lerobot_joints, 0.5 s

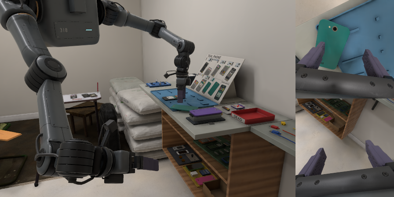R joints 47 3 78 28 -62 -97 86, 592 -242 60, 14 84 -52, 92 8 37, 94. L joints 51 69 -75 98 -70 -16 132, 395 425 57, 0 0 -100, -30 96 0, 90. Torso joints 537. Base. Camera 918 -653 412, -55 78 -28, 82 57 -3
{"right_j1.pos": 46.5, "right_j2.pos": 3.0, "right_j3.pos": 78.4, "right_j4.pos": 28.0, "right_j5.pos": -62.2, "right_j6.pos": -96.9, "right_j7.pos": 85.9, "right_grip.pos": 100, "left_j1.pos": 50.7, "left_j2.pos": 69.3, "left_j3.pos": -74.6, "left_j4.pos": 98.5, "left_j5.pos": -69.9, "left_j6.pos": -15.8, "left_j7.pos": 131.6, "left_grip.pos": 96, "t1.pos": 537.2, "forward.pos": 0.0, "left.pos": 0.0, "turn_left.pos": 0.0}

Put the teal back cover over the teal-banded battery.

{"right_j1.pos": 46.5, "right_j2.pos": 3.1, "right_j3.pos": 78.4, "right_j4.pos": 27.9, "right_j5.pos": -62.1, "right_j6.pos": -96.9, "right_j7.pos": 85.8, "right_grip.pos": 100, "left_j1.pos": 52.8, "left_j2.pos": 61.1, "left_j3.pos": -75.3, "left_j4.pos": 92.0, "left_j5.pos": -71.7, "left_j6.pos": -17.9, "left_j7.pos": 124.8, "left_grip.pos": 96, "t1.pos": 537.2, "forward.pos": 0.1, "left.pos": 0.0, "turn_left.pos": 0.0}
